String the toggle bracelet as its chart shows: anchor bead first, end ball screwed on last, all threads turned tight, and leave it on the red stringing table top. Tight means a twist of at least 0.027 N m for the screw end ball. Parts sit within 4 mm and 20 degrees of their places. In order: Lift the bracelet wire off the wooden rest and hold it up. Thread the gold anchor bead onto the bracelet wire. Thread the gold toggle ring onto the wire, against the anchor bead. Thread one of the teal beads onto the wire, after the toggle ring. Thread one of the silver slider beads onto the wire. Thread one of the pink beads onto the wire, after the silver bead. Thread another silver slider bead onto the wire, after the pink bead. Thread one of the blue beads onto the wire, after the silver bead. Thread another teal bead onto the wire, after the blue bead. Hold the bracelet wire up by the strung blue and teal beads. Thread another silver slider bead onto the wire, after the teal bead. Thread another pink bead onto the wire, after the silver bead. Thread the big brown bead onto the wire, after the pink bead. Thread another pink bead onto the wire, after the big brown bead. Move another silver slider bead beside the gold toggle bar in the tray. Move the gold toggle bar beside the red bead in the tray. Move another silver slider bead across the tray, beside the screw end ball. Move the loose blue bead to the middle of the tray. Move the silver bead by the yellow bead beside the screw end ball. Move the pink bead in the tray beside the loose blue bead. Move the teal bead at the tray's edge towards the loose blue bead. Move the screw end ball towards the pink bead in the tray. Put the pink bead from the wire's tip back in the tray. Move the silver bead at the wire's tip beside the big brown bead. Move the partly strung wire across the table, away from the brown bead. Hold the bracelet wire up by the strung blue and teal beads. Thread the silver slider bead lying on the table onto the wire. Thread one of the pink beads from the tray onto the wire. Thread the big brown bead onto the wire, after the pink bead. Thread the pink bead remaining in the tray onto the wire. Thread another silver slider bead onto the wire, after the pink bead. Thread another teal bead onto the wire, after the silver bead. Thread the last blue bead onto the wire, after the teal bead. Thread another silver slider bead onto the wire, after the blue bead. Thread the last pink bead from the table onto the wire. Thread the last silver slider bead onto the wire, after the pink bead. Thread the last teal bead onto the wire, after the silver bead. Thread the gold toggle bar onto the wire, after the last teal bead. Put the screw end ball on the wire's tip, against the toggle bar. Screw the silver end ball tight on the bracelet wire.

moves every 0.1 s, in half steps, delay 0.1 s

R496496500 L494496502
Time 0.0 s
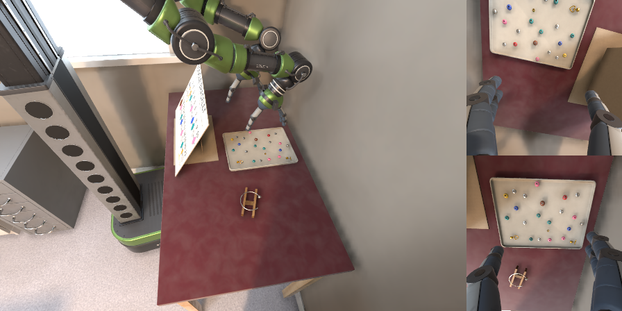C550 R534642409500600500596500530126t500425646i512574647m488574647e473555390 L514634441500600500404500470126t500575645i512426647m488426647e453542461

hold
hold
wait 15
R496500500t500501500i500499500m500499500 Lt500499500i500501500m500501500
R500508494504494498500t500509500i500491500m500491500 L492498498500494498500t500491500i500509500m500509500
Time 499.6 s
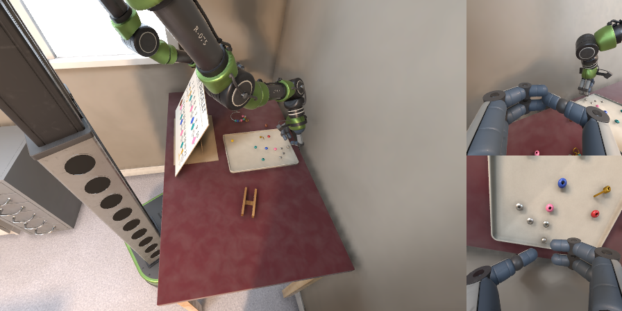C550 R564671414501600504451497587018t500482629i512517631m488517630e498578374 L514630479597495476477520405000t500505629i512496630m488496630e416584454

hold
hold
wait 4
R499500497 L499500497
R499510497e503508503 L499508497e503508503
R499522497e503520503 L499520497e503520503
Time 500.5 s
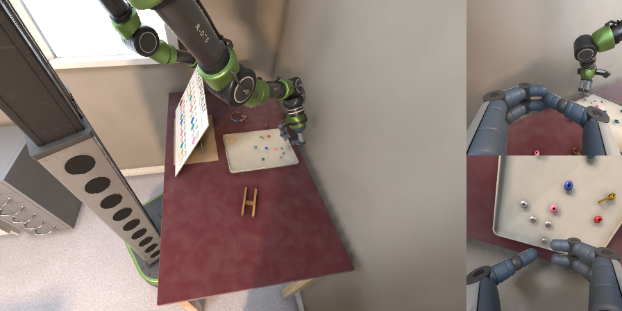C550 R565671414500600500445500584018t500482629i512517631m488517630e499577375 L514631479597495475477520405000t500505629i512496630m488496630e416584454

R499530497e503530503 L498530499e503530503
R498526499e501528503 L498526499e503528503
hold
hold
hold
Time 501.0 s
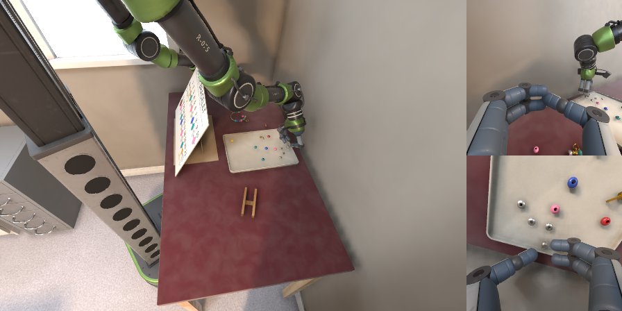C550 R565676414500600500445500584018t500482629i512517631m488517630e498581375 L514635479597495475477519405000t500505629i512496630m488496630e416588454

hold
hold
hold
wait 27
R499500497500502500500
R497510497497510497500
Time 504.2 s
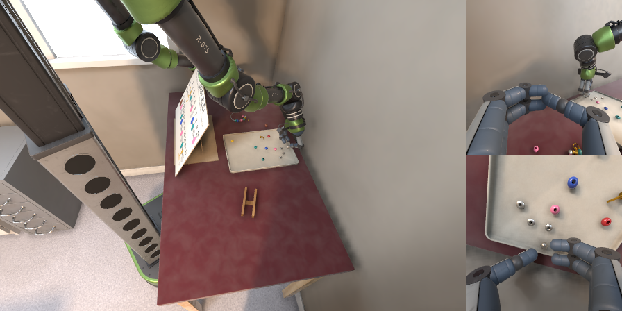C550 R564676414500600500445500584018t500482629i512517631m488517630e498582375 L514635479597495475477520405000t500505629i512496630m488496630e416589454

R495520496495518496500
R495528496495518496500
R495528496
R497522497
R497516497
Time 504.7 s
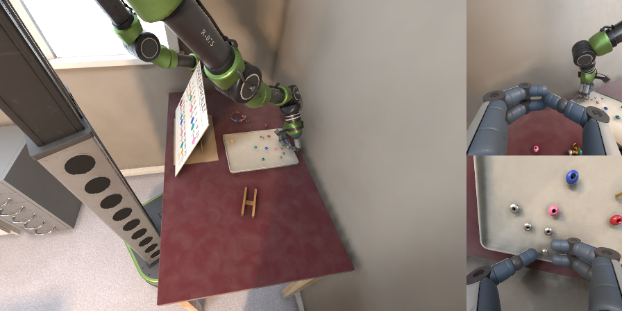C550 R564680414502600497453503588018t500482629i512517631m488517630e502578380 L514635479597495476477519405000t500505629i512496630m488496630e416589454

hold
hold
hold
Rt500504500i500496500m500496500
Ri500495500m500495500
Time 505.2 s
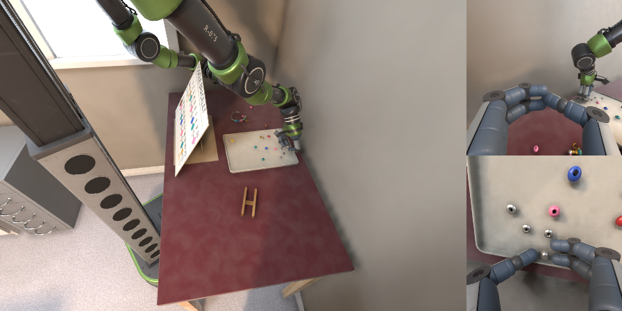C550 R564682413502600497453503588017t500482629i512517631m488517630e505575382 L514635479597495475477520405000t500505629i512496630m488496630e416589454

Rt500504500
Rt500504501i500495500m500495500
Rt500504501i500495500m500495500
Rt500504501i500495500m500495500
Rt500499500i500495500m500501500
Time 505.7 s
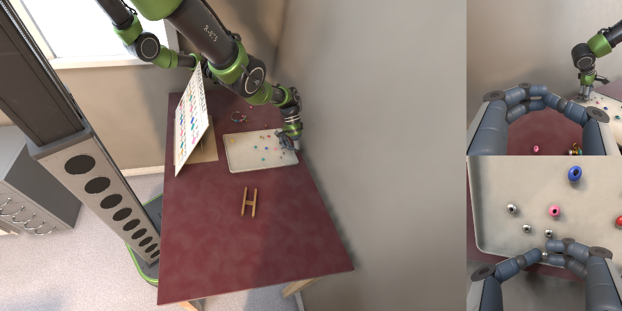C550 R564682413502600497453503588005t500488629i512509631m488511631e505575382 L514635479597495475477520405000t500505629i512496630m488496630e416589454

Rt500501500i500500499m500499499
Rt500503498i500500499m500497498
Rt500504498i500500499m500496498
hold
hold
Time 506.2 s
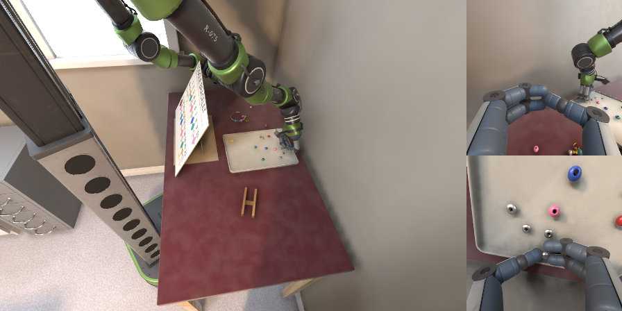C550 R564682413502600497453503588003t500489629i512507630m488511631e505575382 L514635479597495475477520405000t500505629i512496630m488496630e416589454

hold
R497494497
R497488497
R499478497
R498470499
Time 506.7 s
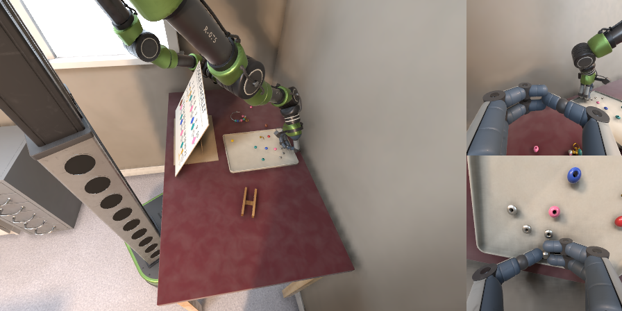C550 R564682413502600497453503588002t500489628i512507630m488511631e504575382 L514635479597495475477519405000t500505629i512496630m488496630e416589454

R497462497t500501500
R497460497
R497468497t500500501
R498480499
R498490499
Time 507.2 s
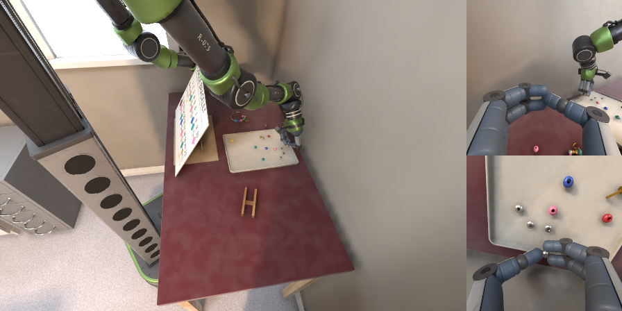C550 R564675413502600498453503588002t500489629i512507630m488511631e499580377 L514635479597495475477520405000t500505629i512496630m488496630e416589454

Rt500501499
hold
hold
hold
hold
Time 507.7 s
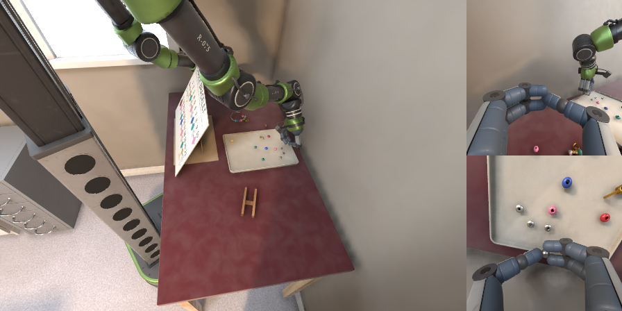C550 R564675413502600497453503588002t500489629i512507630m488511631e499581376 L514635479597495475477520405000t500505629i512496630m488496630e416589454

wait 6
R496492500500494500500
R492486504500486500500
R481484510500478500500
R470488517500470500500
R459502523500466500500
R455514528500464500500
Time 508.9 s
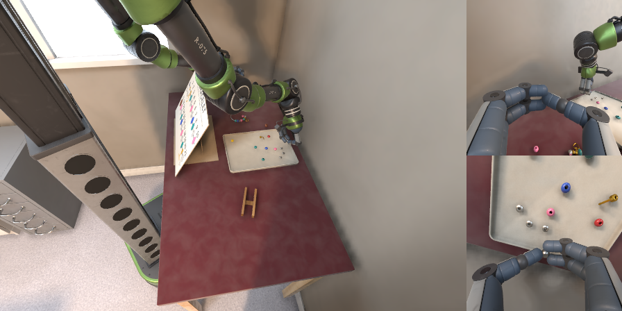C550 R562673415502600497445503584002t500489629i512507630m488511631e495583374 L514635479597495475477520405000t500505629i512496630m488496630e416589454

R461530526500464500500
R470536519500468500500
R481538510500478500500
R490532503
R496524500
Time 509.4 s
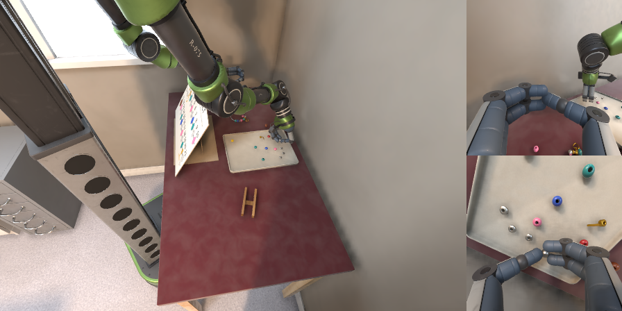C550 R556678419502600497428504569002t500489629i512507630m488511631e491585374 L514635479597495475477519405000t500505629i512496630m488496630e416589454

R496518499500498500500m500498499
Rt500501500m500499500
R498504499t500499500i500501500m500501500
Rt500497500i500503500m500502500
Rt500496500i500504500m500504500
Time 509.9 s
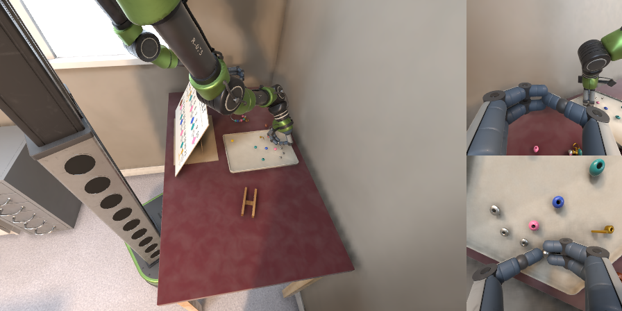C550 R555682420502600497427504568003t500489629i512507630m488511631e492584375 L514635479597495475477520405000t500505629i512496630m488496630e416589454

Rt500495500i500505500m500505500
Ri500507501
hold
hold
hold
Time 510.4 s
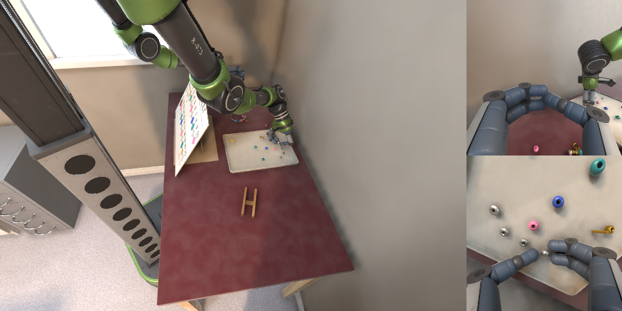C550 R555682420502600497427504568015t500483629i512514630m488516631e492584375 L514635479597495475477519405000t500505629i512496630m488496630e416589454

Rt500499500i500501500
R499490497
R499482497i500501500
R499468497
R498460499
R498466499
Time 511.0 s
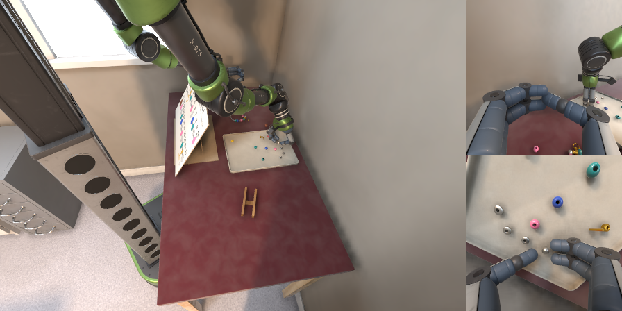C550 R555679420503600498427504568017t500482629i512516630m488516631e491585374 L514635479597495475477519405000t500505629i512496630m488496630e416589454

hold
hold
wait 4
R499498497
hold
hold
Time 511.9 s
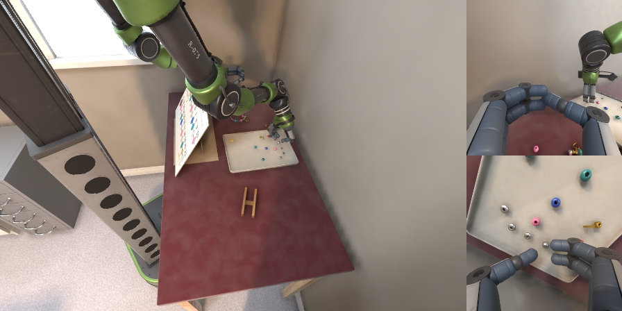C550 R555676420502600497427504568017t500482629i512517630m488516631e489586372 L514635479597495475477520405000t500505629i512496630m488496630e416589454

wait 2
L499496497
L501482498508504496500t500501500i500499500m500499500
L508462496515508495500t500506500i500494500m500494500
L522432493525516490500t500510500i500490500m500489500
L536406488532520488500t500510500i500489500m500489500
L553390479537522486500
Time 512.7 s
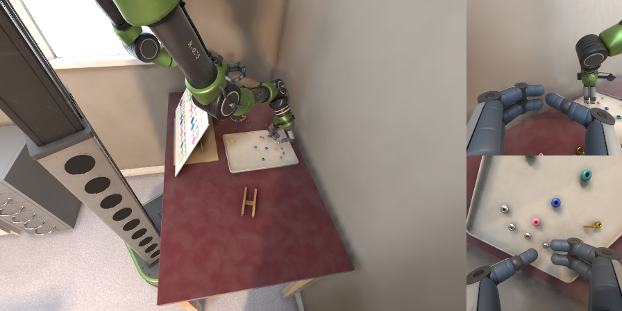C550 R555676420502600497427504568017t500482629i512517630m488516631e489586372 L516629479595494471473528408005t500512629i512490630m488490630e416589453

L565384469538524484500
L574386455538524484500
L581394443537524486500
L583402431539522487500
L583412420539522487500
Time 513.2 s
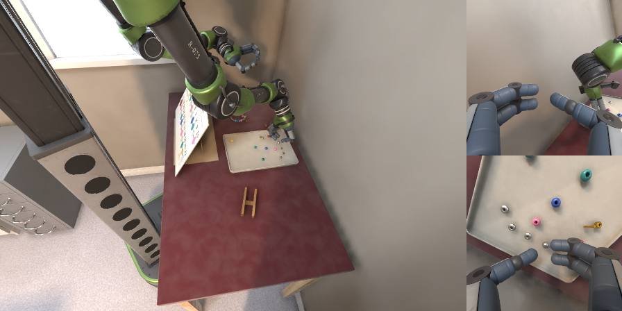C550 R555676420502600497427504568017t500482629i512517630m488516631e489586372 L529609472589495455464552423016t500517629i512484630m488484630e421587453

L581422408539522487500
L578430399536522488500
L574438391536522488500
L573442389536520488500
L571442388536520488500
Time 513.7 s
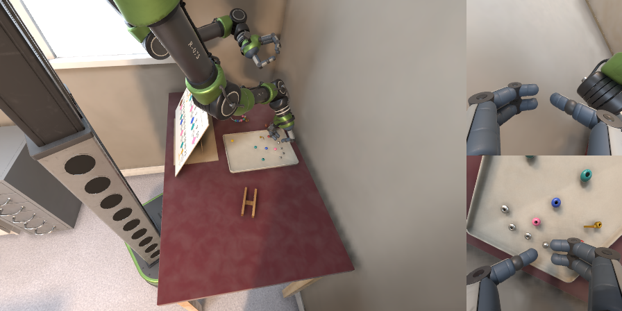C550 R555676420502600497427504568017t500482629i512517630m488516631e489586372 L544595454581501442459572444016t500517629i512484630m488484630e431584451

L571438390536520488500
L572428397535520487500
L572422409535520487500
L559430432530518488500
L542444456524514487500
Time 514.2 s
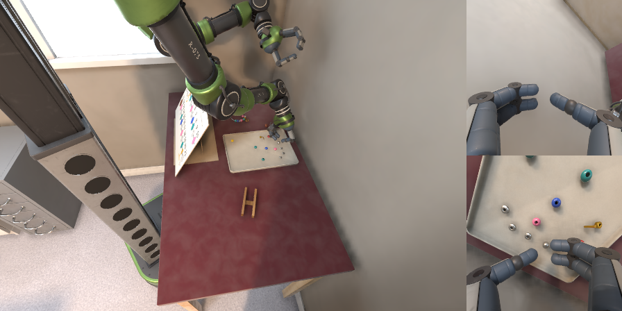C550 R555676420502600497427504568017t500482629i512517630m488516631e489586372 L558583434573509433459586468016t500517629i512484630m488484630e443579447

L522466476516510491500
hold
hold
L498496499
hold
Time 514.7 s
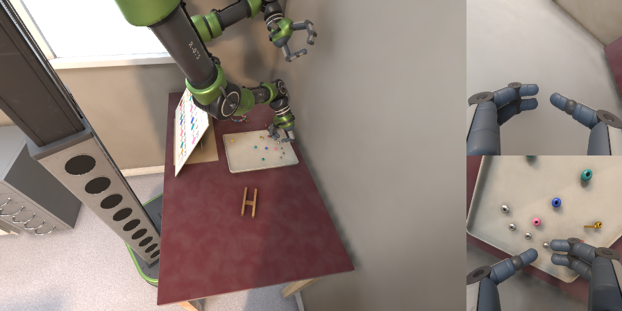C550 R555676420502600498427503568017t500482629i512517630m488516631e489586372 L562578430570512430462590478016t500517629i512484630m488484630e450574446

hold
R495492502500488500500
R490486511500472500500
R471480532499452502500
R452478555501438503500
R432480581501432503500
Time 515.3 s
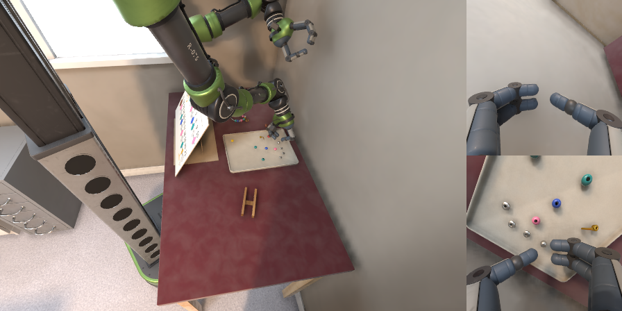C550 R554675421502600498420503560017t500482629i512517630m488516631e487587371 L563578430570512430462590478016t500517629i512484630m488484630e450574446

R417486597502430501500
R408490609502432501500
R405496612502436501500
R404498614501438503500
R405502612501440503500
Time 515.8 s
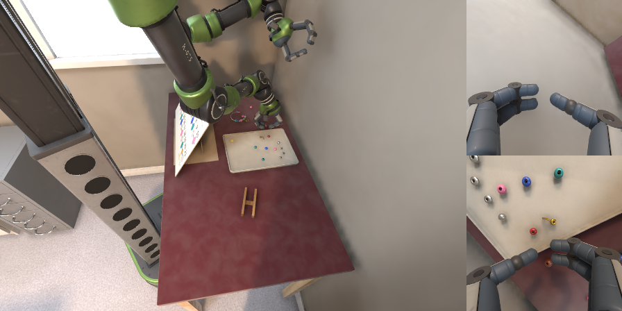C550 R540672439502600499402502519017t500482629i512517631m488516631e480589372 L562578430570512430462590478016t500517629i512484630m488484630e450574446

R405504612501438503500
R406508610501434503500
R413514602503430503500
R424518589503428503500
R445520563504436501500
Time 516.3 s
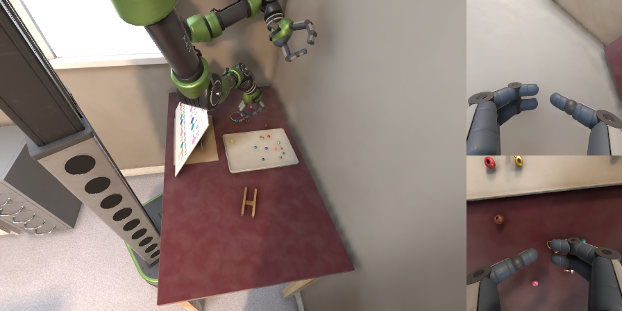C550 R522674460501600499403501477017t500482629i512517630m488516631e477585381 L562578430570512430462590478016t500517629i512484630m488484630e450574446

R465518538502448501500
R483512517502466501500
hold
hold
hold
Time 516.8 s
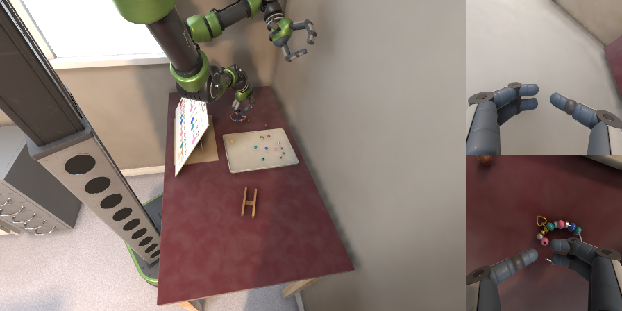C550 R515677469500600500415500447017t500482629i512517630m488516631e476584385 L562578430570512430462590478016t500517629i512484630m488484630e450574446

hold
hold
R498510499501502496500
R496522499504502495500
R496530499
R496530499503500497500
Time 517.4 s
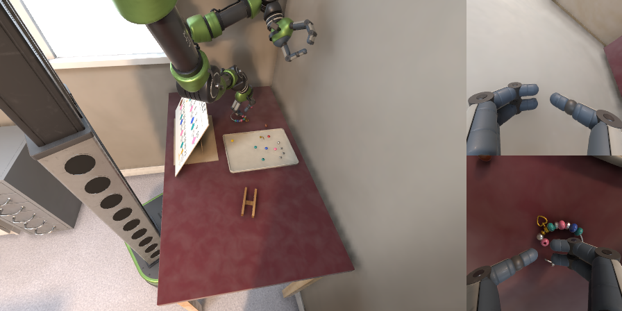C550 R515678469501600501415501447017t500482629i512517630m488516631e476583385 L562578430570512430462590478016t500517629i512484630m488484630e450574446

R498524499
R498516499
R498510499
hold
Rm500501500
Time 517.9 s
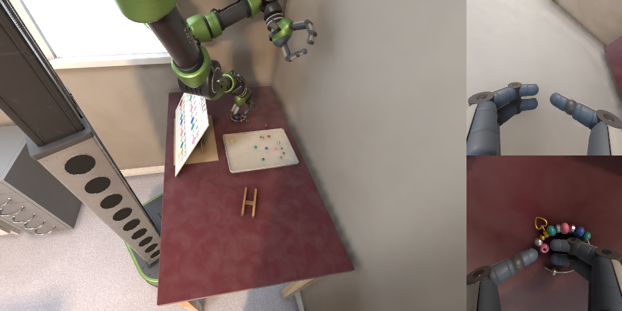C550 R515683469502600502415503447017t500482629i512517630m488516631e477582388 L562578430570512430462590478016t500517629i512484630m488484630e450574446

Rt500503501i500496500m500496500
Rt500504501i500495500m500495500
hold
Rt500505500i500495500m500495500
Rt500505500i500495500m500495500
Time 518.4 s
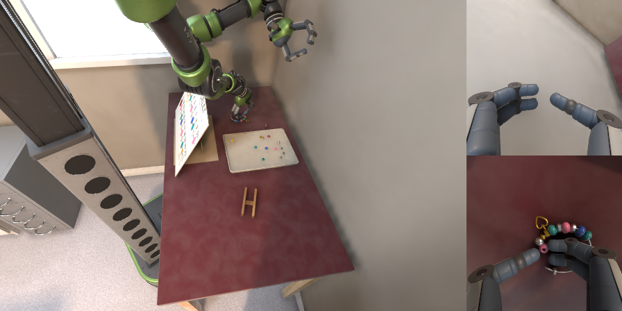C550 R515683469502600502415503447010t500486629i512513630m488512631e477581389 L562578430570512430462590478016t500517629i512484630m488484630e450574446

Rt500502500i500498500m500495500
Rt500499500i500501500m500495500
Rt500501499i500498499m500500499
Rt500504498i500497498m500499498
Ri500496499
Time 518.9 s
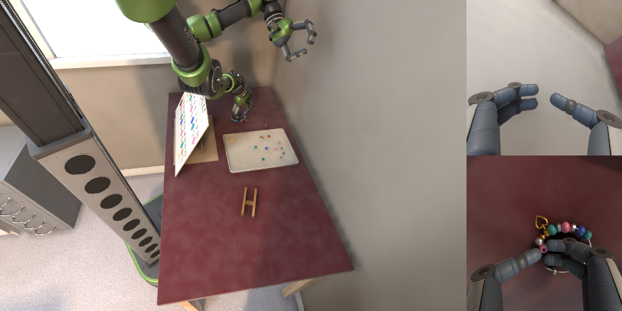C550 R515683469502600502415503447004t500487629i512511631m488506631e477581389 L562578430570512430462590478016t500517629i512484630m488484630e450574446

hold
R498500495
hold
R498494495
R498488495
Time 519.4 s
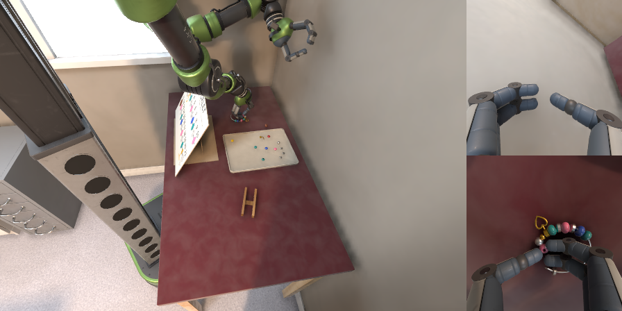C550 R515683469502600502415503447003t500489628i512511631m488506629e477581389 L562578430570512430462590478016t500517629i512484630m488484630e450574446

R499480497
R499472497
R499464497
R499460497t500501501i500496498m500501501
R498468499t500500501
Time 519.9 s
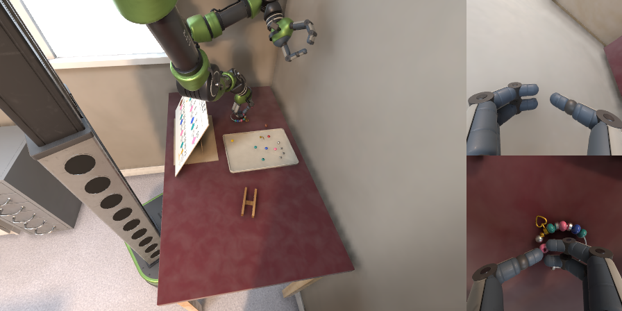C550 R515680469502600502415503447002t500490628i512511631m488506629e476583385 L562578430570512430462590478016t500517629i512484630m488484630e450574446

R499480497
Rt500501499
Ri500497498
L498498499
hold
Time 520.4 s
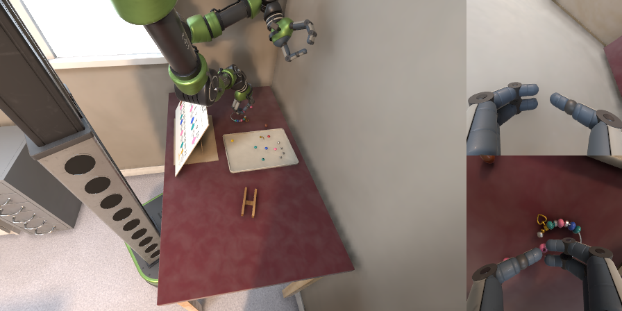C550 R515676469502600502415503447003t500488629i512511631m488507630e475585383 L562578430570512430462590478016t500517629i512484630m488484630e450574446

hold
R501496496498508499500
R505494491498518499500
R518494475498532499500
R533494457498542499500
R553496438498548499500
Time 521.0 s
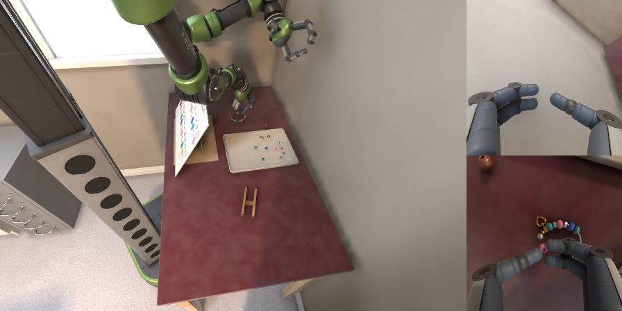C550 R516675468503600501412503453003t500488629i512511631m488507630e475585383 L562577430570512430462590478016t500517629i512484630m488484630e450574446

R568496425498550499500
R581500413498552499500
R589500405498552499500t500502499
R593500400498554499500
R591500397500554500500
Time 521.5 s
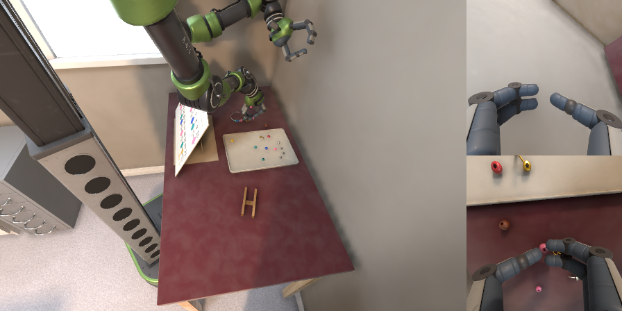C550 R528675454502600500401502484003t500488629i512511631m488507630e478587378 L562577430570512430462590478016t500517629i512484630m488484630e450574446

R585500397501554498500i500496498
R578502394501552498500m500499500
R565502388501552498500
R555502382501552498500
R536502373499552497500t500503499
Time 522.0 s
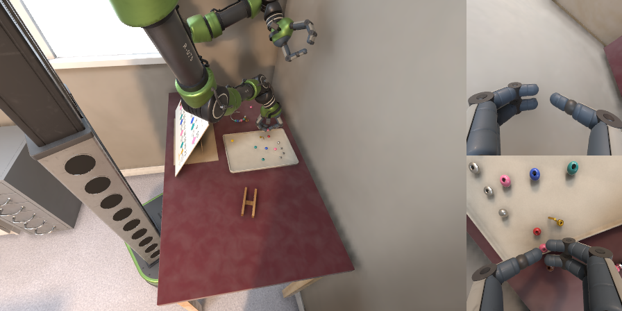C550 R543676437502600499401502516003t500488629i512511631m488507630e482589371 L562578430570512430462590478016t500517629i512484630m488484630e450574446

R523504368499552497500
R506506364498554499500
R495508368498554499500i500495497
R488510389499550497500
R486514416499544497500
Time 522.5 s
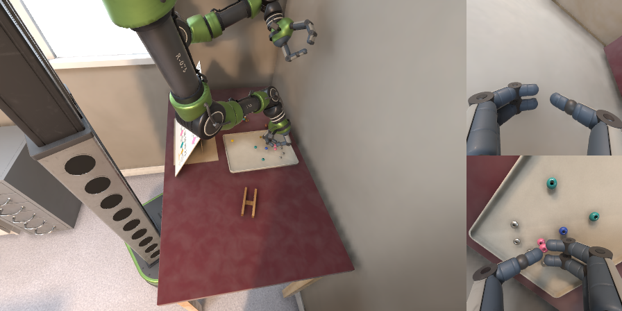C550 R549677410502600499414503551002t500489629i512511631m488506630e478593359 L562578430570512430462590478016t500517629i512484630m488484630e450574446

R489518449499532497500
R495520475498518499500
R497518490
R499516497t500502499i500496497
Rt500501500i500499499
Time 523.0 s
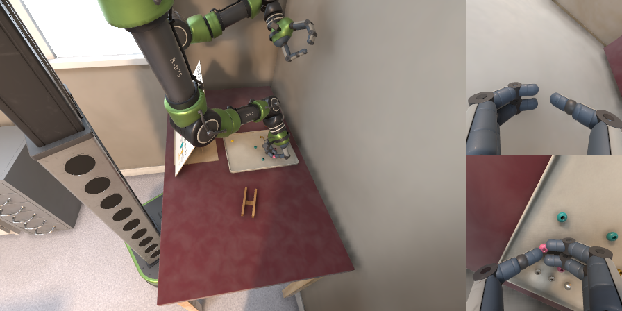C550 R548680399503600498426504568002t500489629i512511631m488506630e477594355 L562578430570512430462590478016t500517629i512484630m488484630e450574446

Rt500499500i500501500m500501500
Rt500498500i500502500m500503500
Rt500496500i500503500m500504500
Rt500495500i500505500m500505500
Rt500494500i500505500m500508501
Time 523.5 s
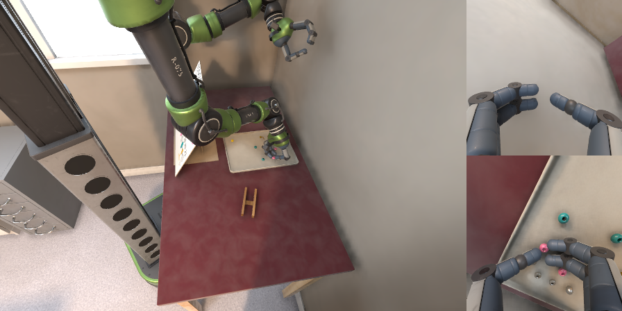C550 R548682399503600497427504568006t500487629i512513631m488508630e477593356 L562577430570512430462590478016t500517629i512484630m488484630e450574446

Rt500496500m500507501
Rt500498500i500501499
hold
hold
R498490499m500501500
R498482499
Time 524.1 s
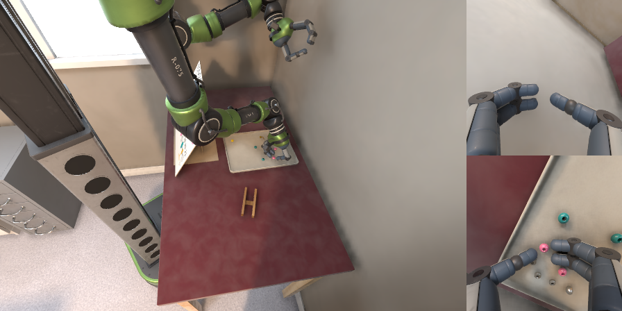C550 R548682399503600497427504568018t500482630i512517631m488516631e477593356 L562578430570512430462590478016t500517629i512484630m488484630e450574446

R498468499
R498462499
R497466501
hold
hold
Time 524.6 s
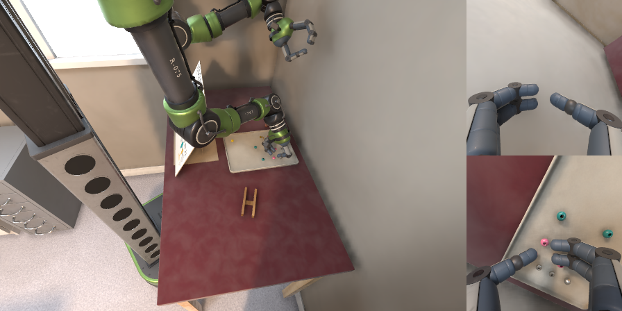C550 R548677399503600497427504568018t500482630i512517631m488517631e476594354 L562578430570512430462590478016t500517629i512484630m488484630e450574446

R498496499
hold
hold
R498494499 L496494499
R498482499e503484503 L496482499e502482501
R498470499e503470503 L496470499e502470501
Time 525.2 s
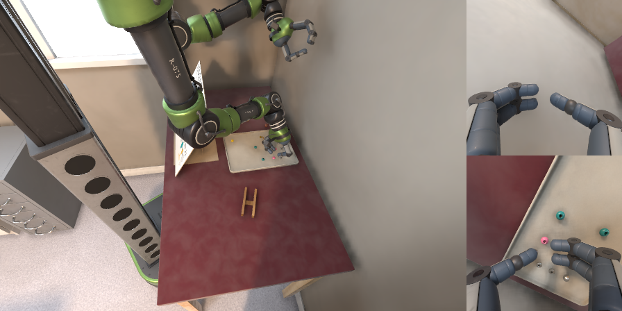C550 R548675399503600497427504568018t500482630i512517631m488517631e475594354 L562577430570512430462590478016t500517629i512484630m488484630e450574446

R498464499e503462503 L498464499e502460501
R498472499e503468503 L496472499e502468501
hold
R498492499
L497496501
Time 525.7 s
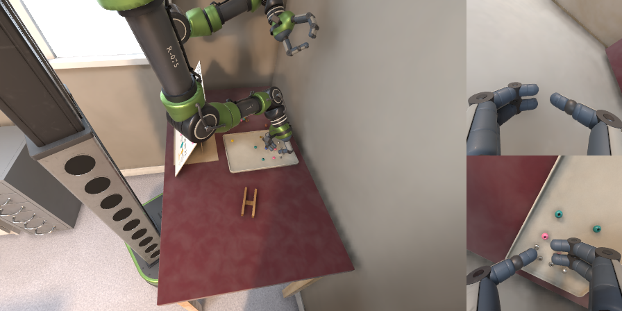C550 R548671399503600497427504568018t500482630i512517631m488517631e475589354 L562573430570512430462590478016t500517629i512484630m488484630e450569446

hold
hold
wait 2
B503505501
B509515502
B517529504
